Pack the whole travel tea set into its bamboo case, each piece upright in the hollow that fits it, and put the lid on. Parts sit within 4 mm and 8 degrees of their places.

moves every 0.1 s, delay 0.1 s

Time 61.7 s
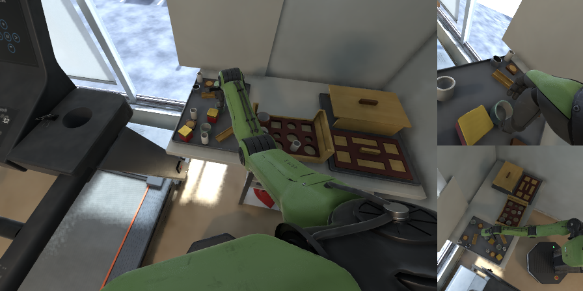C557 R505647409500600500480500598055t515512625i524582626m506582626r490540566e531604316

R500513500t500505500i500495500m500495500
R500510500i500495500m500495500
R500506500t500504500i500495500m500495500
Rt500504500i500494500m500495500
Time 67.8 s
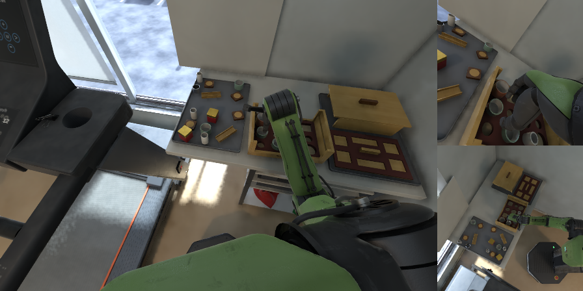C557 R546630364502600499527500596041t515519625i524574626m506575626r490540566e566624287

R437504532500467497500t500501500i500498500m500498500r500500499
R436504531501468496500t500501500i500501500m500499500r500500501
R435505530502470496500t500498500i500501500m500501500r500500501
R435505530502472497500
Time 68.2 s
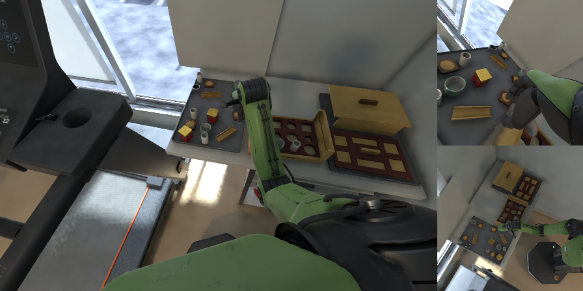C557 R520631377507600500481501598036t515521624i524572625m506572625r490540566e542622296

R435505529502474497500
R435505528503477497500
R438508525503480498500
R443513522503484499500
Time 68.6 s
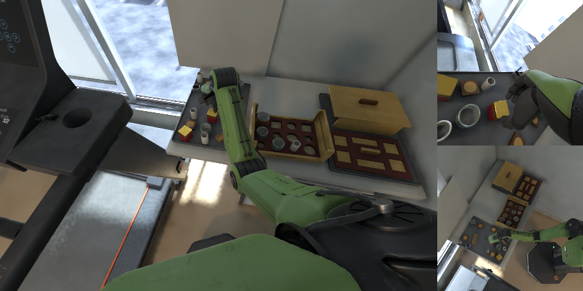C557 R494633389511599506446501584037t515520624i524572625m506573625r490540566e524613304

R458519516502490499500
R474522510501494500500
R489516504
hold
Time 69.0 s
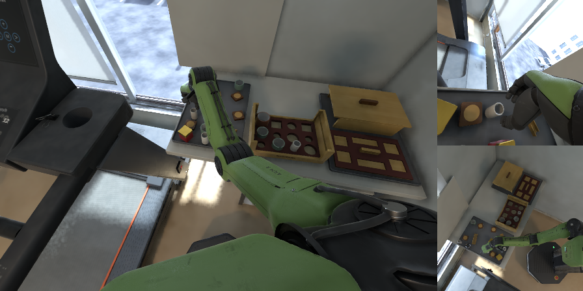C557 R476639397512599510432500574037t515520624i524572625m506573625r490540566e515605309

R500501499500500500500
hold
hold
hold
R500504500
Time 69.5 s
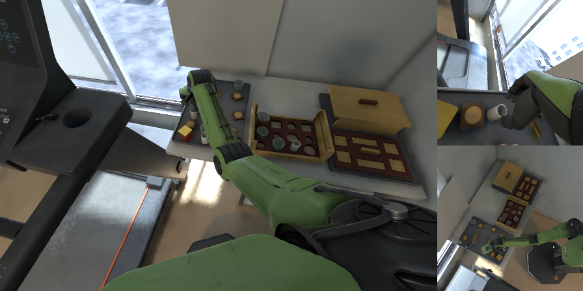C557 R475641397512599510432500573037t515520624i524572625m506573625r490540566e515604309

R500509499
R500513499
R501515499500501500500t500504500i500497500m500496500
R501514500i500496500m500495500
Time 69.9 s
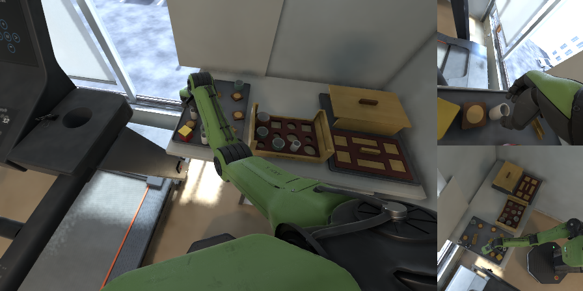C557 R475644396512599510432500573037t515520624i524572625m506573625r490540566e515605309

R500511500t500504500i500496500m500495500
R499505500t500504500i500496500m500495500
R500502500i500496500m500495500
Rt500503500i500496500m500495500
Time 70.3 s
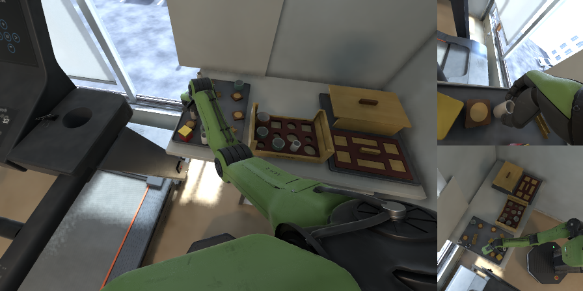C557 R475649396512599510433500574027t515525624i524568625m506567625r490540566e515606308

Rt500498500i500496500m500501500
Rt500501500i500499500m500499499
Rt500508498i500499499m500496498r500500499
R500498500t501513497i499497499m500494498r500500497
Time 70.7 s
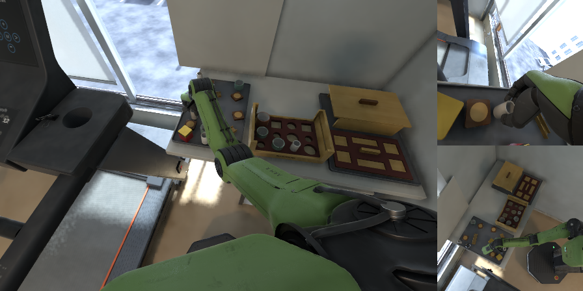C557 R475649397512599510433500574026t515524624i524564625m506566625r490540566e516606308

R500488500t501510498i499497499m500495499
R501475499501500501500i499496499m500494498r500500497
R508466495501501501500r500500497
R519465490500503500500t500509498r500500497
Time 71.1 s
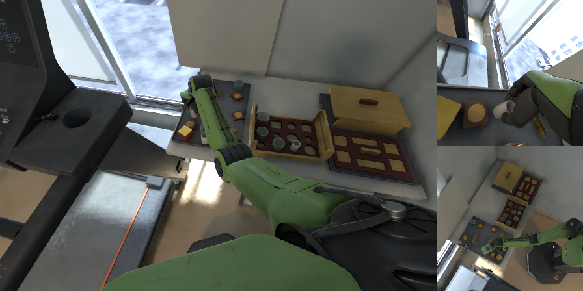C557 R475644396511599511433499574023t516527624i523565625m506565625r490540563e515606308

R536469483499507500500t500510498r500500497
R549476476498511500500t500512497i500496499m500494498r500501497
R558482471498514500500t501513497i500495499m500493498r500501497
R560486469499516500500m499492497
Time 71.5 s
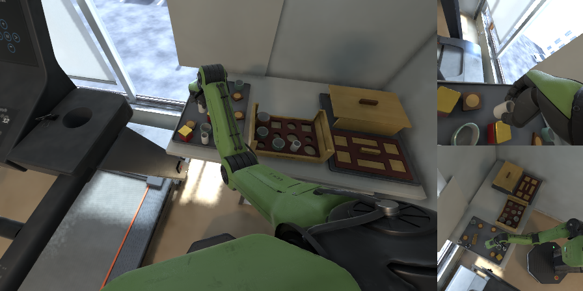C557 R489631390511599509440499580023t515527624i523564625m506565625r490541559e521612304

R561488467499518500500t501513497r500501498
R561488466499520500500
R561488465499521500500i499495498r500501499
R560488465500522499500
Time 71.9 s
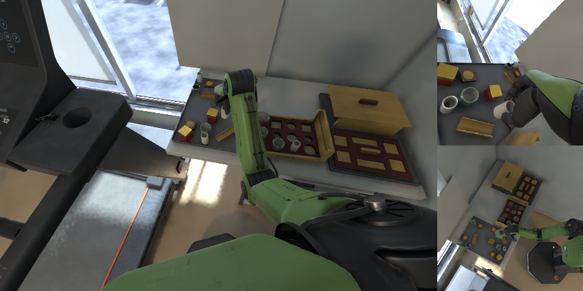C557 R513625376513599506462499592022t516527624i524564625m506565625r490542556e536621297

R560490466501523498500
R558493468501522497500
R548503474500518497500
R536514481499513497500
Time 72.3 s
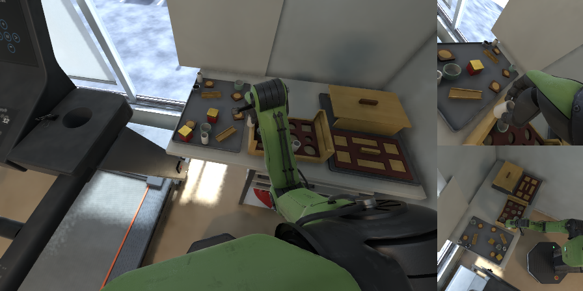C557 R537621362515599503492498600022t516527624i524564625m506565625r490543556e557624291

R522529490499508499500
R510540496499504501500t500509498i499497500m500495498r500501500
R504543499
R501536499499499501500m500494498
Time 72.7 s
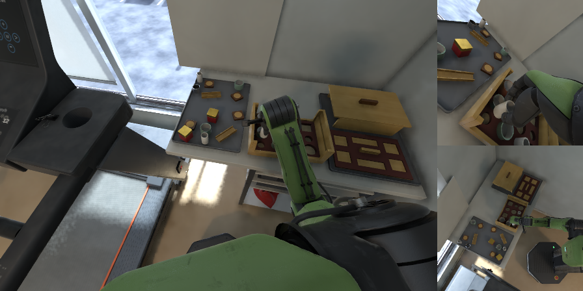C557 R547632357517599500505499600023t516527624i524564625m506565625r490543556e568626280

R500521500i500496499
hold
hold
hold
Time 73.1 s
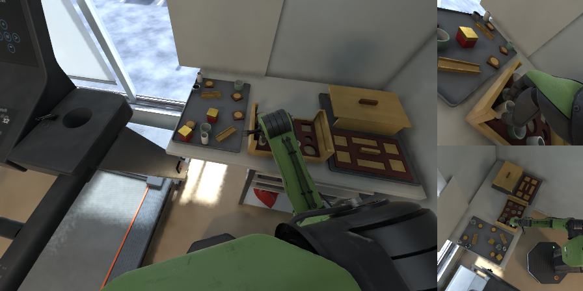C557 R548642357516599499504500600023t515527624i524564625m506565625r490543556e569628275

hold
R499502498
R499504497501500501500
R499506497
R500505499
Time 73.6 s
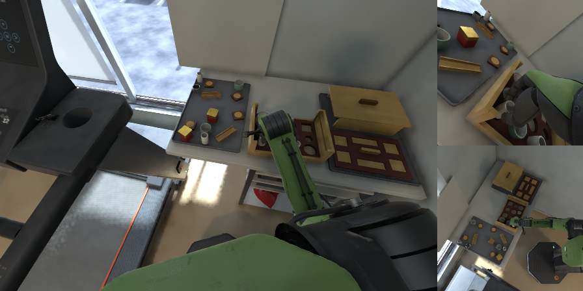C557 R548642356515599500504500600023t515527624i524564625m506565625r490543556e570628274

R501505501
R501506502
R500507501500499500500
R499508499
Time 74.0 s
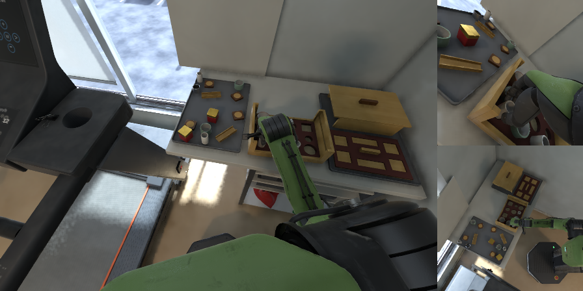C557 R548645357515599500504499600023t515527624i524564625m506565625r490543556e570628272

R499505499500499500500
hold
R500500500
hold
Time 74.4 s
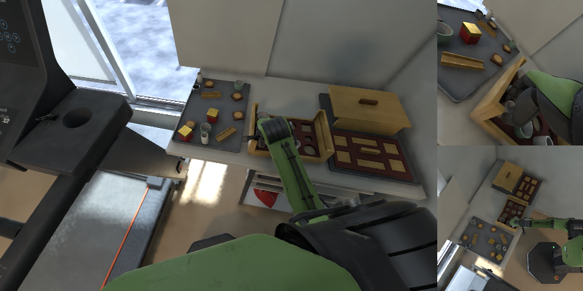C557 R548647356515599500503499600023t515527624i524564625m506565625r490543556e570629271

Rt500507498i499497499m500496498
Rt500502500i500499500m500499500
Rt500499500i500501500m500501500
Rt500498500i500502500m500502500
R500498500t500497500i500504500m500503500
R500489502500501500500t500497500i500504500m500504500
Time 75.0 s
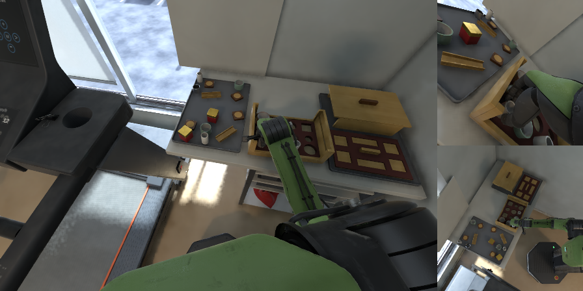C557 R548647356515599500503499600027t515524624i524566625m506567625r490543556e570629271

R501479505501503500500t500499500i500504500m500504500r500499502
R505476514501505500500r500498506
R510479526501507500500t500498500i500503500m500503500r500497507
R514486540500510501500r500498506
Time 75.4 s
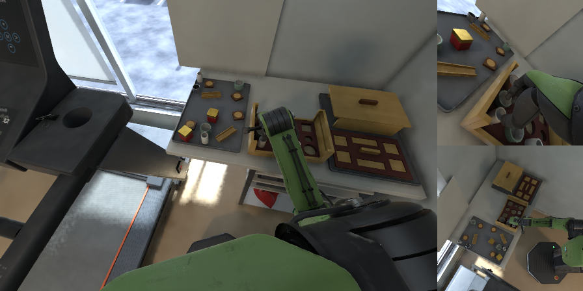C557 R549639361515599501508498600033t515523624i524570625m506571625r490542560e570627277

R518493551500513503500i500502500r500499504
R520499557500513504500
R521502558501512504500
R521503558501511505500r500500501
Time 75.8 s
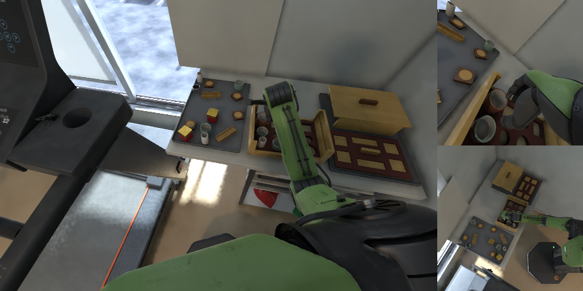C557 R556637382510599498526500597037t515521624i524573625m506573625r490540565e567620293

R522503558502510505500
R523503556502508504500
R523503553502506504500
R520502544503503503500
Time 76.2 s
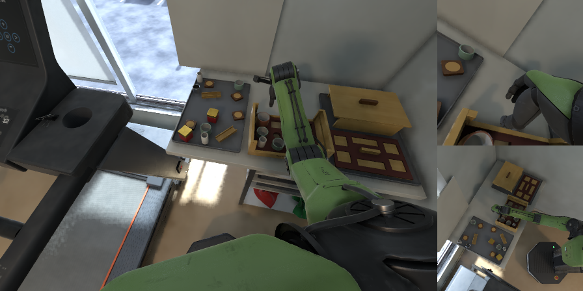C557 R564638406503600497538501592037t515521624i524573625m506573625r490540566e564609310

R515502533503501502500
R509501518
hold
R501501500501500500500
